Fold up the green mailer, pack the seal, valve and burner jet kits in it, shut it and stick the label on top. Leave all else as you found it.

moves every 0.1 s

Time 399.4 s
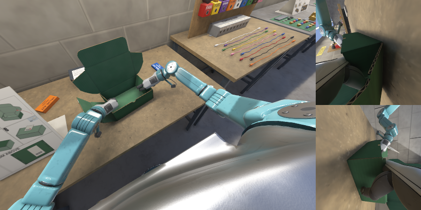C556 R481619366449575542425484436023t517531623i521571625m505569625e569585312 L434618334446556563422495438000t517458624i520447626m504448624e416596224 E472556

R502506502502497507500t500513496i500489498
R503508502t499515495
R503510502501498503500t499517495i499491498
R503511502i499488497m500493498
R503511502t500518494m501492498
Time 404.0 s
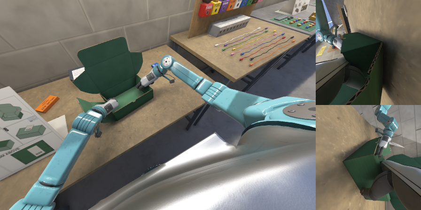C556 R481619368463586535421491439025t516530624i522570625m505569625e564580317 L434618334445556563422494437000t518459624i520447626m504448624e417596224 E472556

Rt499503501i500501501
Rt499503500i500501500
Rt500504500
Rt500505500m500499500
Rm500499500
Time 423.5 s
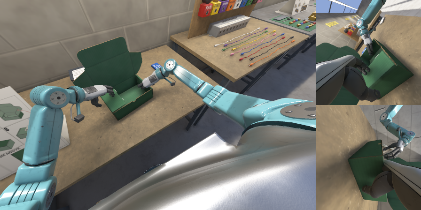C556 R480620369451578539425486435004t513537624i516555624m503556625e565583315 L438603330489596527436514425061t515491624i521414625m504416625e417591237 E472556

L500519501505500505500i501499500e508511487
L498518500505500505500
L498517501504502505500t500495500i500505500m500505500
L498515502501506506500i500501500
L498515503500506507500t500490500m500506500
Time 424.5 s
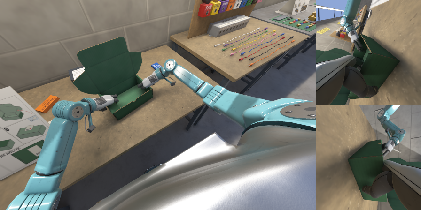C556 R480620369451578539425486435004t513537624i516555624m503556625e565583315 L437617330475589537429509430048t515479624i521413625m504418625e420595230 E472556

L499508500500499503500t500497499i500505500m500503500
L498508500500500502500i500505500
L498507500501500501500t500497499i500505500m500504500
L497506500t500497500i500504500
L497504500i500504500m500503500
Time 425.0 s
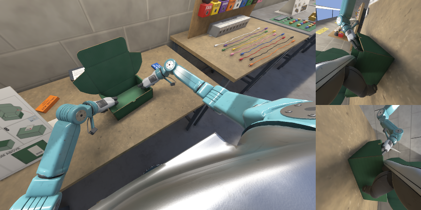C556 R480620369451578539425486435004t513537624i516555624m503556625e565583315 L436620329472588538429508430040t516475623i521419625m504421625e420596228 E472556

L497503501501500501500t500496500i500504500m500503500
L497502502502501501500t500495499i500505500m500504500
L496501502502501501500t500494499i500506500m500505500
L496501502503500502500t500494498i500507499m500505499
L497502501506500504500t500495499i500508499m500506499
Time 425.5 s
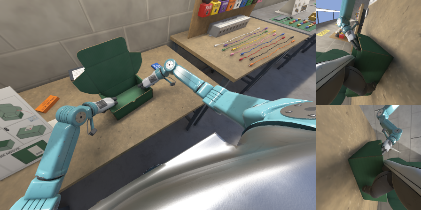C556 R480620369451578539425486435004t513537624i516555624m503556625e565583315 L436620330471586542428509431031t516468623i521422625m504423625e420597227 E472556

L497502500509502505500t500495499i500509499m500506499
L497502499513503505500t501494499m500506499
L498502499513504504500t501493498i499509499m500506499
L498505499511504503500t500491498i499510499m500506499
L497508498508504502500t499488497m500505499
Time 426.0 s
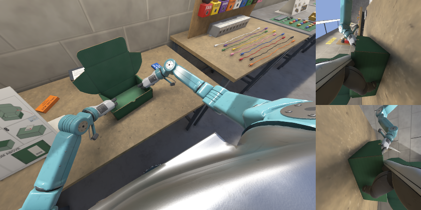C556 R480620369451578539425486435004t513537624i516555624m503556625e565583315 L435619330468575558425517436026t518468623i521426625m504428625e419599220 E472556

L497510498t499486496i500510498m500506499
L497512498t498484495i500511498m501506499
L497513498t499483494i499512497m501507498
L497514498t499482494
L497515498t499481493i499512497m500506498
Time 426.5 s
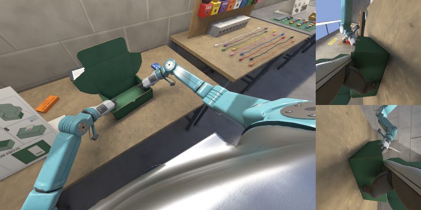C556 R480620369451578539425486435004t513537624i516555624m503556625e565583315 L435619330468575558425518436023t518468623i521430625m504431625e419599220 E472556

L497515498504503502500t499480493m500506498
Lt500479493i500512497m500507498
Lt500478492i500512497
hold
Lt500476491i499513497m500507498
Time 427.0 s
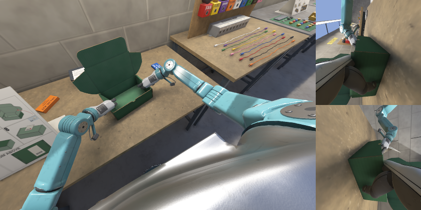C556 R480620369451578539425486435004t513537624i516555624m503556625e565583315 L435619330468575558425518436021t518468623i521431625m504432625e419599220 E472556

hold
Lt501475490i499514496m500507497
hold
hold
hold
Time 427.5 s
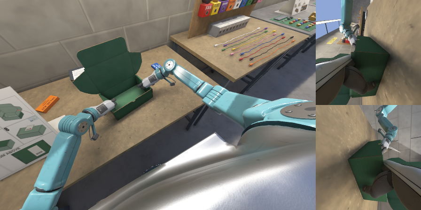C556 R480620369451578539425486435004t513537624i516555624m503556625e565583315 L435619330468576557425517436020t517467623i520432625m504433624e419599220 E472556

hold
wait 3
L497516499502504505500t501478492i500512497m501506498
L498518499500504509500t500479492i500511497
L498519499498504510500t500481493i500510497m500505498
L499520500497504510500i500508497
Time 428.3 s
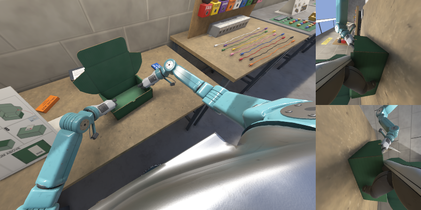C556 R480620369451578539425486435004t513537624i516555624m503556625e565583315 L435620330464576553424509435016t517465623i521434624m504435624e419598223 E472556

L499521500497504511500t500484494
L499522501498503510500i500505499m500501500
L499520501503502505500t501484494i500505499m500502500
L499517500508502499500t501484495
L498515500511502496500
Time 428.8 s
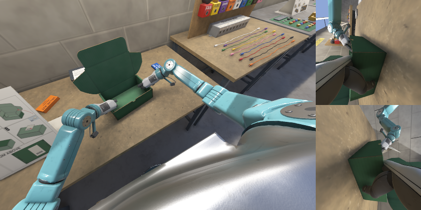C556 R480620369451578539425486435004t513537624i516555624m503556625e565583316 L435620330460577550423502436010t515464623i521440622m504439623e419597225 E472556

L498514500511502496500i500501500
L497514499509503498500
hold
hold
Lt502483494
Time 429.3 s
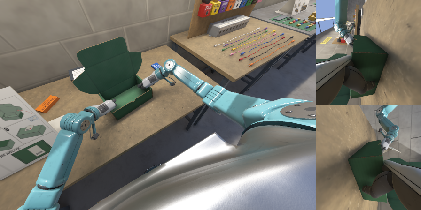C556 R480620369452578539425486435004t513537624i516555624m503556625e565583315 L435620330463576554425510434010t516465623i521441623m504439623e420599222 E472556

hold
L499516500
L499518500
L499520499
L499522499
hold
L499522499
hold
L499522499
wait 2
L499517500504504502500t502485495i500499500m500499501
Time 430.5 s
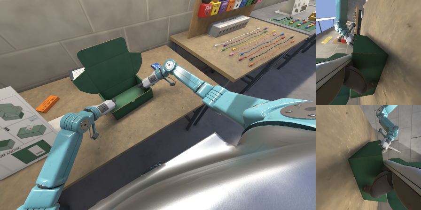C556 R480620369452578539425486435004t513537624i516555624m503556625e565583315 L435620330464577553425511434010t515465623i521441623m504439623e419598222 E472556

L499512500503502502500t501495498i500496501m500496501
L499506501503502501500t501506501i500492502m500493502
L499502502502501500500t501511502i500491503m500493502
L498501503499501498500t501511502
L497500503496500496500t501507501e499497507
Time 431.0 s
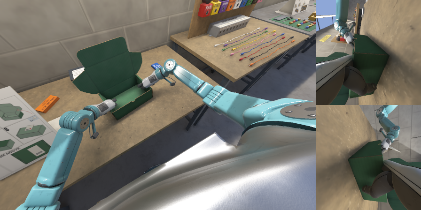C556 R480620369452578539425486435004t513537624i516555624m503556625e565583315 L435620330465579550426509433027t515473625i521431626m504431625e420598223 E472556

L496500504493500494500t500502500i501500500
L497500504492500494500
L498500503495500496500
Lm500501500
hold
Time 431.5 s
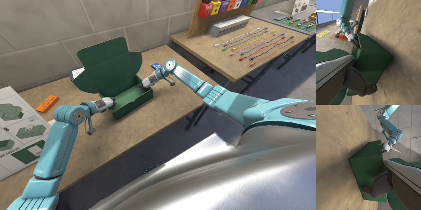C556 R480620369452578539425486435004t513537624i516555624m503556625e565583315 L434619330471586542427509432030t515475625i522430626m504431625e419596228 E472556

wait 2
Lt500494500i499502500
hold
Lt500494500
Lt500495500
Lt500495500
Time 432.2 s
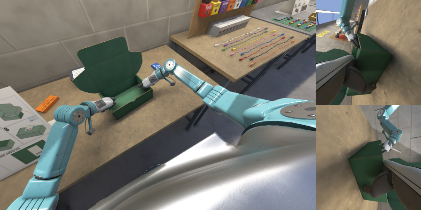C556 R480620369452578539425486435004t513537624i516555624m503556625e565583315 L434619330471586542427509432022t515469625i521431626m504431625e419596228 E472556

Lt500495500
Lt500495500
Lt500497500
Lt501490497i500509498m500504499
Lt502481492i500516496m500507498
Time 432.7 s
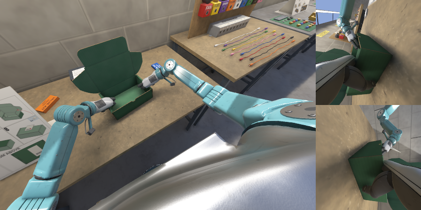C556 R480620369452578539425486435004t513537624i516555624m503556625e565583315 L434620330471586542427509432018t515464625i521432626m504431625e419596227 E472556

Lt503473487i499519493m500509496
Li499513495
L503501503500500499500t503476489i499511496m500505499
Li500511496
hold
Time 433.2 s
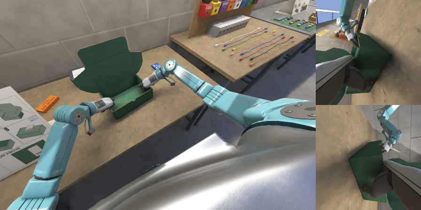C556 R480620369451578539425486435004t513537624i516555624m503556625e565583315 L434620330471586541428508431004t515459623i521441624m504439624e419596227 E472556

L502500504
L502501503502501501500
L503501502506502503500
L503501501510503504500
L503501500513504504500
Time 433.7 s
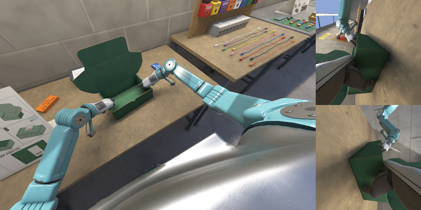C556 R480620369452578539425486435004t513537624i517555624m503556625e565583315 L433620330468581549426511433005t517460624i521442624m504439624e419597225 E472556

L503501500514505504500m501504498
L503503500513506503500t500474487i499509496
L502506499511506501500i499507497m500502499
L502509498t496472487m500500499
L501510498506504502500i500505499
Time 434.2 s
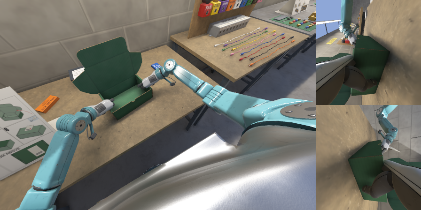C556 R480620369452578539425486435004t513537624i516555624m503556625e565583315 L434619331469576557425517436006t520464625i520445623m504441622e418598221 E472556

L501511498t499471487i500508497m500501500
L501512498
L501513498
hold
hold
L501513498
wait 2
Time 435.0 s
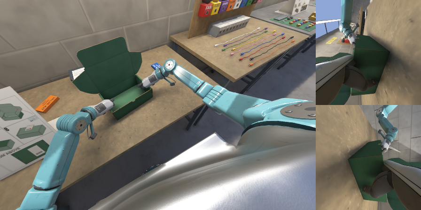C556 R480620369452578539425486435004t513537624i516555624m503556625e565583315 L434619331469576557425517436006t520464625i520445623m504442623e418598221 E472556

L501516498t498473488i500507497
L501518498t498475489i500506497m500500499
L501521498t498475490i500505498m500499500
L501523498t498476490
Li500504498
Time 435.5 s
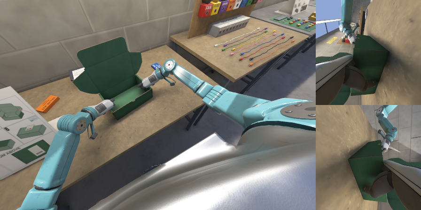C556 R480620369452578539425486435004t513537624i516555624m503556625e565583316 L433620331469576557425517436006t519464625i521445623m504441622e419598221 E472556

Lt499477490
Lt499477491
hold
Li499504499
Lt499478492
hold
R500509501t503514495i502491497m501496498 L500519498t499488496i500502499
R500506501t499500500i500499500m500499500 L500513499t500499500i501500500
R500502501t500499500i500501500m500501500 L499507499t500501500i501499500m500499500
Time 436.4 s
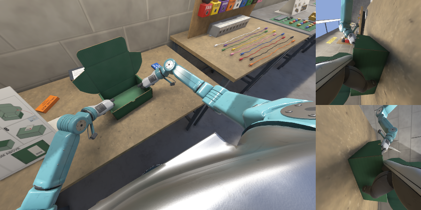C556 R480620369452579539425486435005t513536624i517555625m503557625e565583315 L434620331469576557425517436008t519466625i521445623m504441623e418598221 E472556

R500498502t500499500i499501500m500501500 L499502500t500501500i500498500m500498500
R503490499t500499500i499502500m500502500 L501494497505504503500t500501499i500497500m500497500
R508480494500500499500t500498500i499502500m500502500e516493502 L505486493503502502500t499501499i500497500m500496500
R513472489500501499500t501492500i500510500m500508499 L509477488500500500500t498510499i500489501m500490501
R514465485499501499500t502486500i502513500m500511500 L512471485497498499500t497515500i500482502m500484502
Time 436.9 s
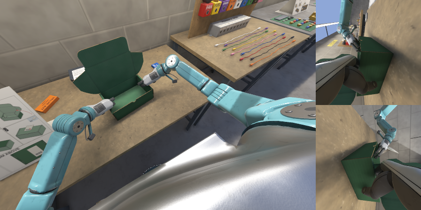C556 R482614367453579539425487435011t513533624i516559625m503560626e571581315 L435615329469575559423516438015t519469624i521441623m504437623e418598219 E472556

R518464483498502498500t502484500i502516500m500515499 L513467484495497499500t497514500i500483502m500486502e505501506
R524466482498505496500i503512500m501512500 L513465485494497499500t498508500i500490501m500492501e505499512
R533472483496508494500i503507500 L510464488495498500500m500498501e502496517
R540478487493511492500 L506463494497499500500t499501500
R544488496492514491500 L502468498
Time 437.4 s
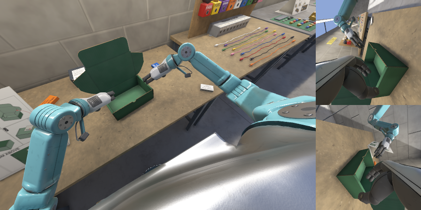C556 R498595358465585539417491446046t515516624i520577625m504578625e588574314 L441595321468580551426512434047t516484624i521422625m504422625e418596226 E472556

R545497507491514490500i501500500 L500476500
R544505515491514491500 L500485500
R541508521492513492500
R535509519493511493500 L500499501
R526507515495508495500
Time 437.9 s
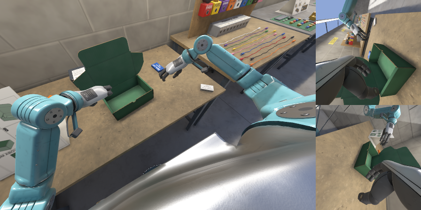C556 R521597364487594532405498468047t515516624i521577625m504578625e599566312 L441588321468580550426512434047t515484624i521422625m504422625e417594230 E472556

R516505510497505497500 L500501500
hold
R502501501
hold
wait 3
L500500499
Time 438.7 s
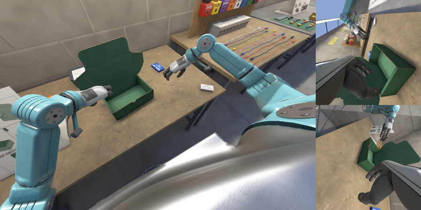C556 R525598367491595530404500472047t515516624i521577625m504578625e600565312 L442588321468580550426512434047t515484624i521422625m504422625e417594230 E472556

L501499499
L501499499
hold
hold
hold
B501495505
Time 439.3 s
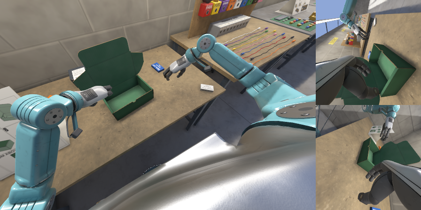C556 R525598367491595530404500472047t515516624i521577625m504578625e600565312 L442587321468580550426512434047t515484624i521422625m504422625e417594230 E472556

B503484515
B506470528
B509458539
B511449547
B512444553
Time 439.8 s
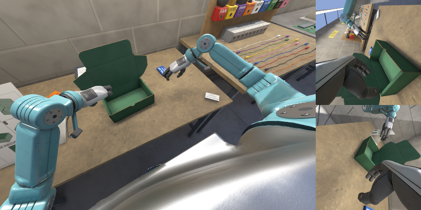C556 R525598367491595530404500472047t515516624i521577625m504578625e600565312 L442587321468580551426512434047t515484624i521422625m504422625e417594230 E472556

B512442555
B512444552
B511450547
R499500500 L499500500 B509459539
B506471528
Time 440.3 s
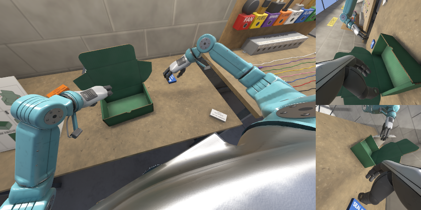C556 R525599367491595530404499472047t515516624i521577625m504578625e599565310 L442587320468580550426512434047t515484624i521422625m504422625e416594230 E472556

B503485514
hold
hold
hold
hold
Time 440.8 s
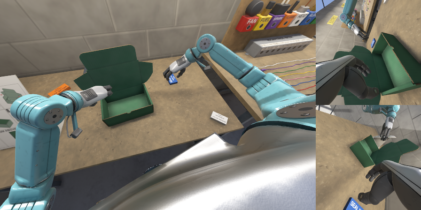C556 R525598367491595530404500472047t515516624i521577625m504578625e600565312 L442587321468580550426512434047t515484624i521422625m504422625e417594230 E472556

hold
hold
R503499514t500497500i500504500m500503500
R506499529t500491500i500509500m500509500
R507498541500501500500t500486500i500514500m500514500
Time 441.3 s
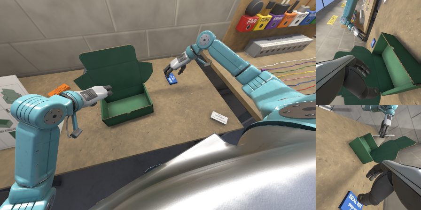C556 R527598375491595530404499472058t515510624i521584625m504584625e597565314 L442587321468580550426512434047t515484624i521422625m504422625e417594230 E472556

R508498544t501486500i500513500m500513500
R508498538500501499500
R506499528
R503499515
hold
